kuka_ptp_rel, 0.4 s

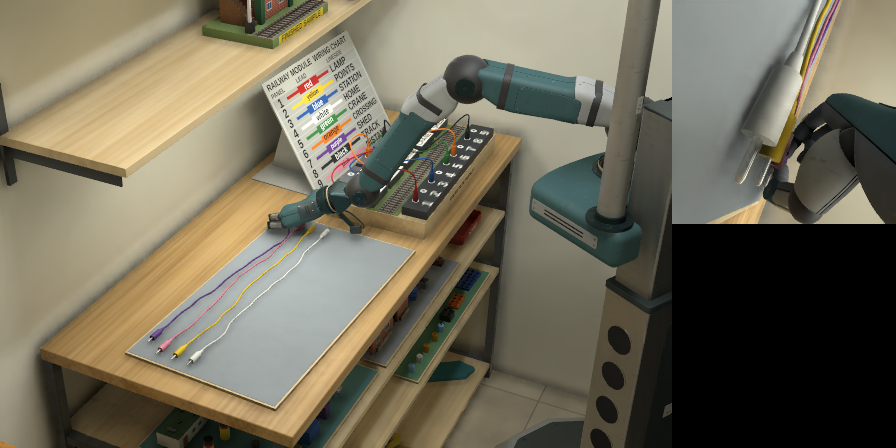R joints -43 74 76 -35 -70, 626 494 833, 86 3 -51, -3 100 0, 2, tips 18 34 106, 18 57 108, 7 44 70. Torso joints 697. Base. Camera -1200 1541 2102, 71 -47 -52, -55 -84 0

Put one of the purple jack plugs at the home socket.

PTP_REL {A1 -0.01, A2 -3.41, A3 2.57, A4 0.84, A5 0.00}
GRIP(0.0)
SET_thumb({thumb_x -0.1, thumb_y 1.0, thumb_z -0.3})
SET_middle({middle_x 0.0, middle_y 0.1, middle_z -3.0})
